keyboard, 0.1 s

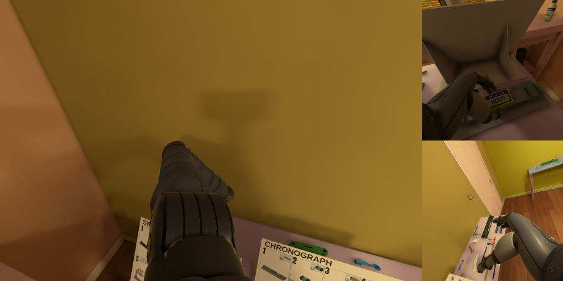R 511 221 -317, 23 51 83, 95 8 -31, 96, tips 15 -12 123, 21 106 124, 4 106 125, -13 107 122, -28 104 102. L -72 742 434, -48 86 17, 28 -3 96, 43, tips 15 -17 124, 24 -75 125, 6 -76 125, -10 -40 66, -22 -39 60. Base. Head 77 32. Camera 807, 0 52 85, 100 0 0

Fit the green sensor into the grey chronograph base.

L> d11 r13 s2 i3 q2 j1 x7 thumb 1 -10 -1 index -1 6 -1 middle 0 5 -1 little 1 0 -1
